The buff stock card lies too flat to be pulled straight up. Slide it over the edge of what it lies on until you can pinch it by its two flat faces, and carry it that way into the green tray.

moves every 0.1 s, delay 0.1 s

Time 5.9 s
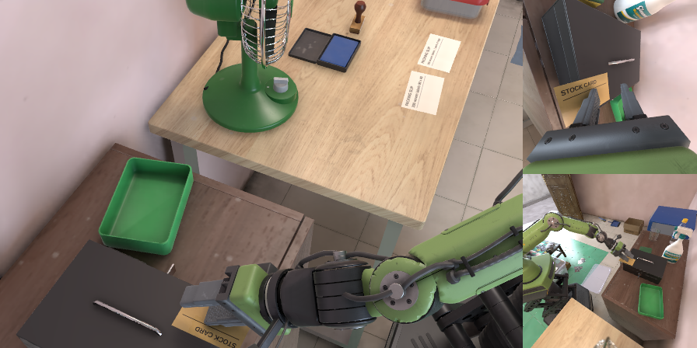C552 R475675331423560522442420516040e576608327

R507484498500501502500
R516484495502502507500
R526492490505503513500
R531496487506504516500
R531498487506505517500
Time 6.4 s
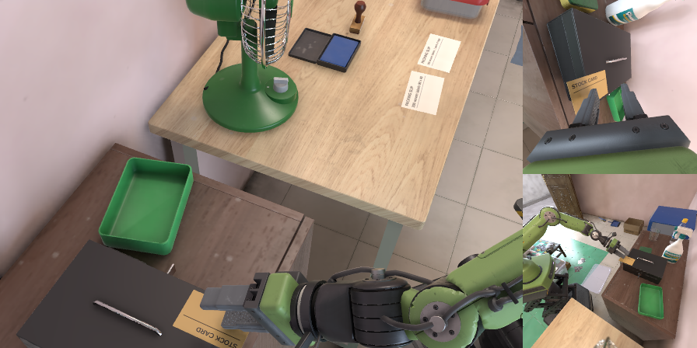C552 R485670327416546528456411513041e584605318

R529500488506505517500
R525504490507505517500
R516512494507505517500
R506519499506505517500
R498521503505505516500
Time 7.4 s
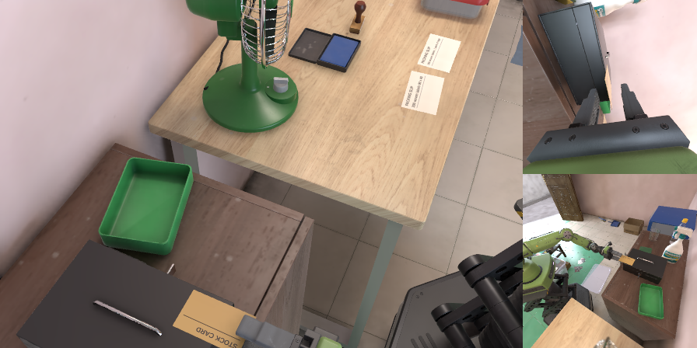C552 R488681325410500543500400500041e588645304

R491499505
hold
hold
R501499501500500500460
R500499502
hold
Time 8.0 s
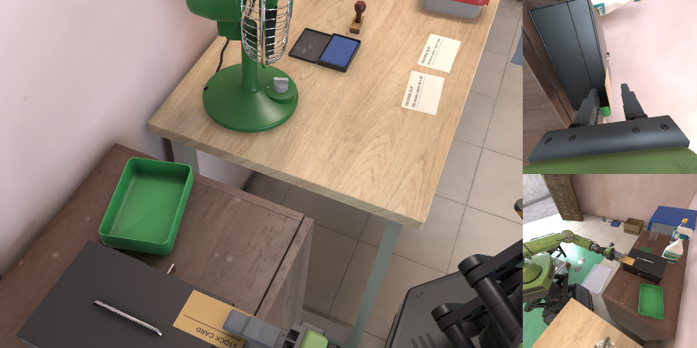C552 R485681327410500543500400499041e585647307

hold
hold
hold
hold
hold
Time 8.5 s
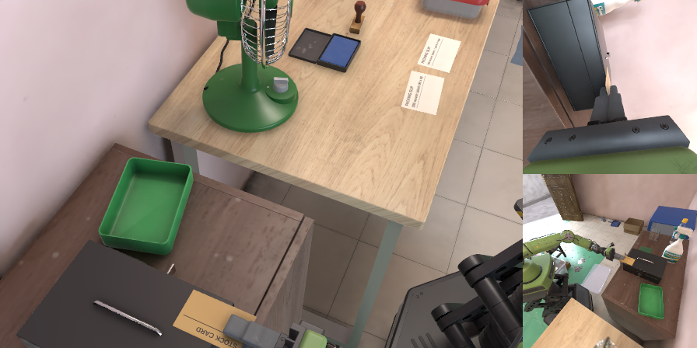C552 R485681327410500543500400499005e585647307

hold
hold
R502489501
R502479503499500499500
R495477516498498496500
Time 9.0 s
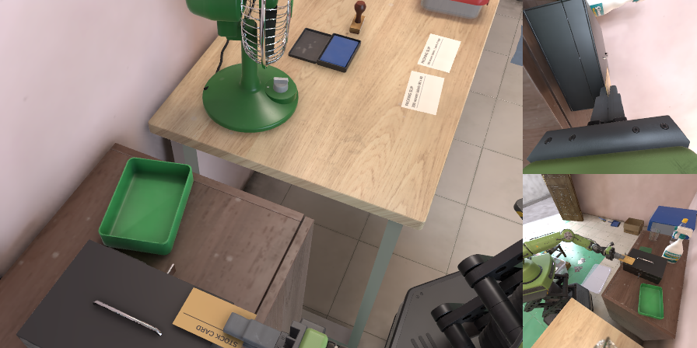C552 R485677327410500543499400500004e585642306

R485481531497496492500e488458512
R477489542497495489500e483459522
R475495546496495488500
R474497547496495488500
R474498547496495488500
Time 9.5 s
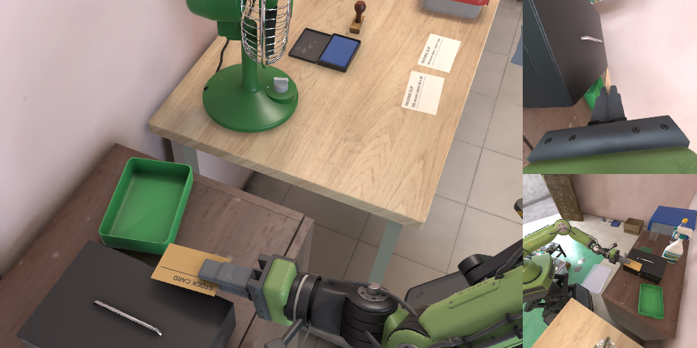C552 R475672346408518536483402505004e578625315

R474500547496494488500
R474502547496494488500
R474504547496494487500
R475506546496494487500
R476508545496494488500
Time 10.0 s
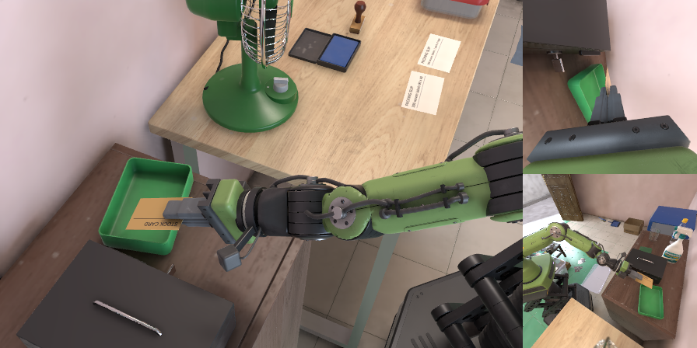C552 R459674374413543524458410509004e565616346

R478508542496495490500
R483506532497496492500
R489504522498497494500
R494502513499498496500
R498501507
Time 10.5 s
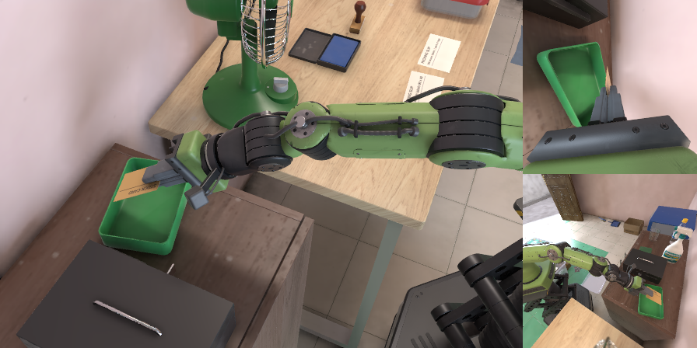C552 R451678390418555516445417510004e560627368

hold
hold
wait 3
R501498499
hold
hold
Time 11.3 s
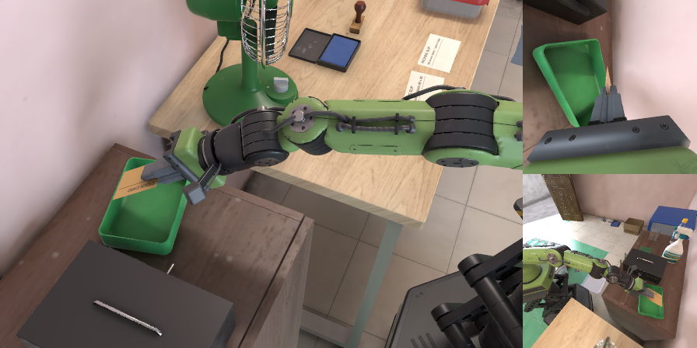C552 R450678390418556516445417510004e560628369

R501499500
hold
R501500500
R500507498
R499516497500499500500
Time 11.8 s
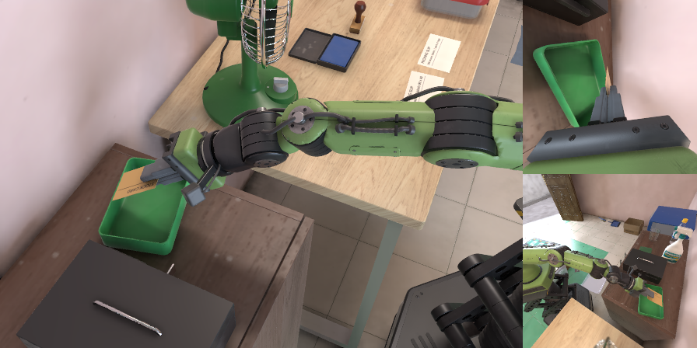C552 R450679389418556516445417510004e560629369

R500522498
R501523499
R501518500
R502512500
R502506500
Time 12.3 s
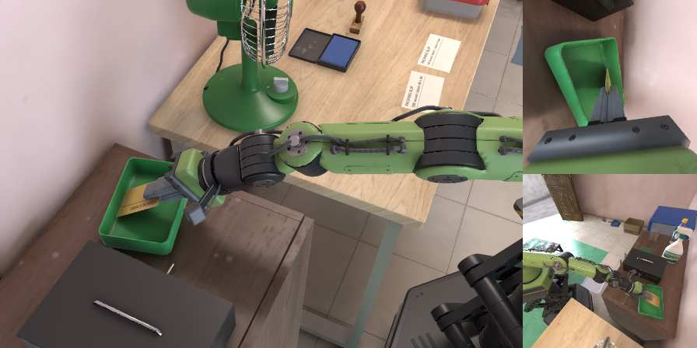C552 R450690389418556515445417509004e559639370

hold
hold
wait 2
R501498500500500500510
hold
hold
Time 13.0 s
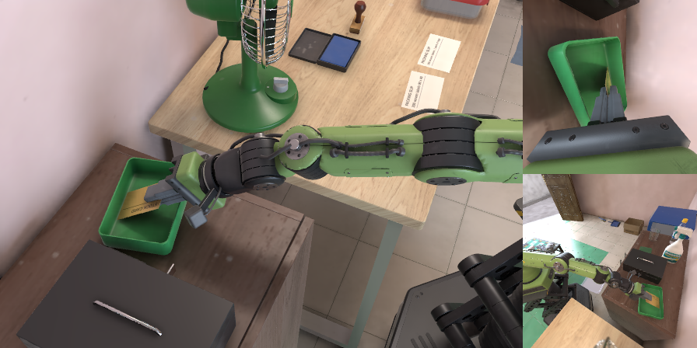C552 R449691389418556515445417509004e559639371

hold
hold
hold
R504497500500500498500
R508496499499500495500
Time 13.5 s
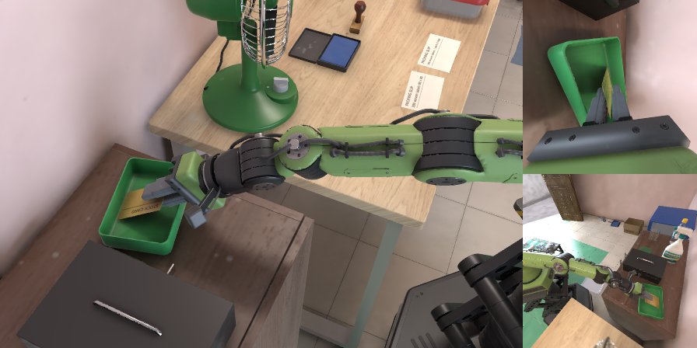C552 R450691389419557515444418509014e559639371

R512493498499500493500
R517492497498500490500
R519486496498500491526
R519478497499500495500e505466486
R518467497500500498500
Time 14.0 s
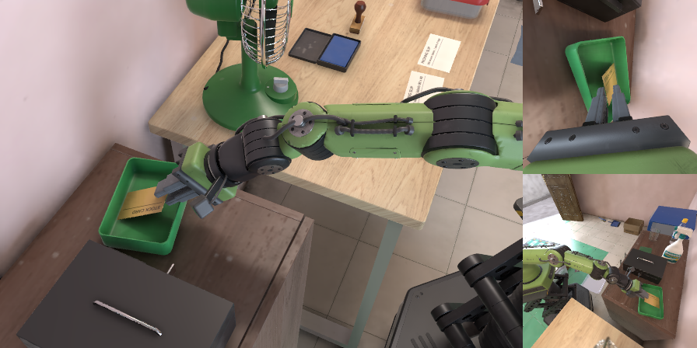C552 R457686387427567513434426512014e560628369

R516457497
R512457498
R509467500
R505480500
hold
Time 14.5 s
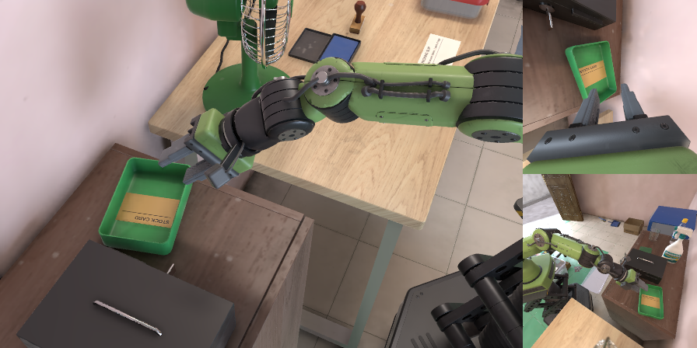C552 R463668386428568513433426512040e565609363

R501497500
hold
hold
hold
hold
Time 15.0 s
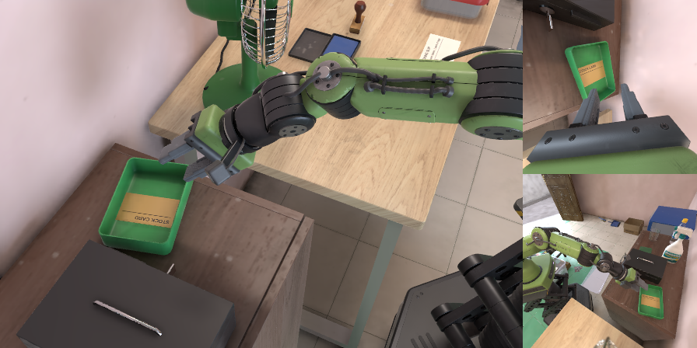C552 R463667386428568513433427512040e566608363

hold
hold
hold
hold
hold
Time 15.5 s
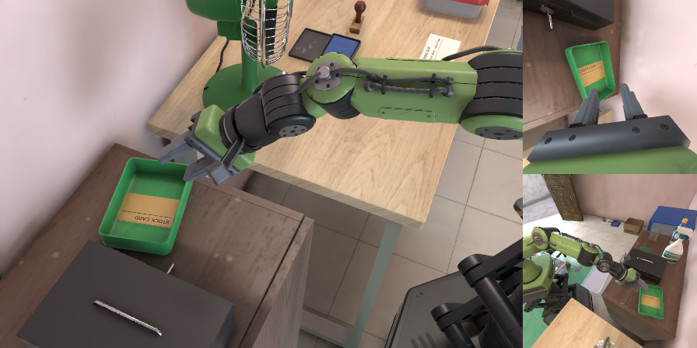C552 R463667386428568513433427512040e565608363

done
